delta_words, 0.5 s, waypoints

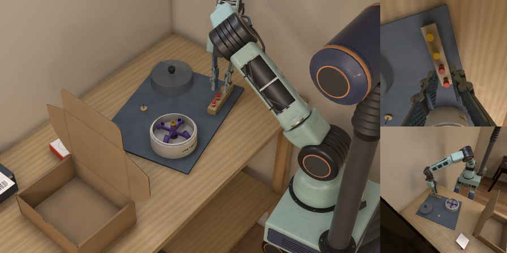R 81 1331 1508, -7 99 -15, 89 -1 -46, 25. Base. Camera 1418, -1 71 71, 100 1 0

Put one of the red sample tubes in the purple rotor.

R left 3 down 23 away 1 tipaway 0 B500500500
